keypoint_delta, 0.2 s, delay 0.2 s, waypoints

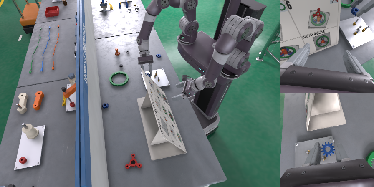R 9 876 875, 11 75 -65, -98 -2 -18, 39. L 178 862 704, -66 71 25, 35 -1 94, 94. Base. Camera 974, -3 77 63, 100 4 0

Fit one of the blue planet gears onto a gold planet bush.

R572512511465499495541501509 L500500500501500499500500500 B500500500
